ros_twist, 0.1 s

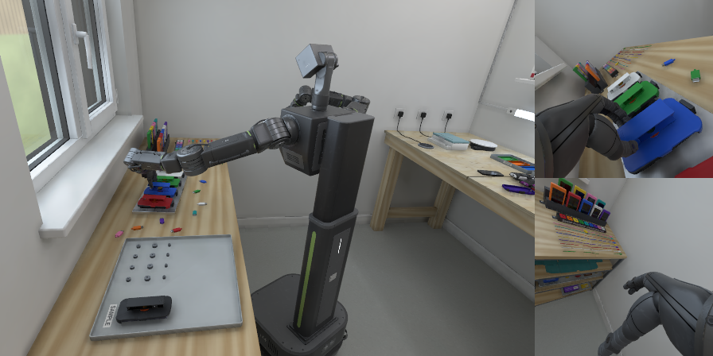R 481 -266 1083, 0 -1 -100, 100 0 0, 81, tips 13 -11 103, 20 90 104, 5 89 105, -8 34 55, -18 33 50. L 536 499 870, 2 -13 -99, -81 58 -10, 26, tips 13 -20 104, 20 -59 105, 6 -58 105, -9 -35 47, -18 -35 43. Base. Camera -742 975 1525, 67 -62 -42, -65 -76 8

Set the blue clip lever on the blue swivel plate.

right_twist: {linear: {x: 0.000, y: 0.000, z: 0.000}, angular: {x: 0.00, y: 0.00, z: 0.00}}
right_gripper: {position: 0.080}
right_thumb: {thumb_x: 0.000, thumb_y: 0.000, thumb_z: 0.000}
right_index: {index_x: 0.000, index_y: 0.000, index_z: 0.000}
right_middle: {middle_x: 0.000, middle_y: 0.000, middle_z: 0.000}
right_ring: {ring_x: 0.000, ring_y: 0.000, ring_z: 0.000}
right_little: {little_x: 0.000, little_y: 0.000, little_z: 0.000}
left_twist: {linear: {x: 0.002, y: -0.001, z: -0.013}, angular: {x: 0.00, y: 0.00, z: 0.00}}
left_gripper: {position: 0.012}
left_thumb: {thumb_x: 0.000, thumb_y: 0.000, thumb_z: 0.000}
left_index: {index_x: 0.000, index_y: 0.000, index_z: 0.000}
left_middle: {middle_x: 0.000, middle_y: 0.000, middle_z: 0.000}
left_ring: {ring_x: 0.000, ring_y: 0.000, ring_z: 0.000}
left_little: {little_x: 0.000, little_y: 0.000, little_z: 0.000}
cmd_vel: {linear: {x: 0.000, y: 0.000}, angular: {z: 0.00}}
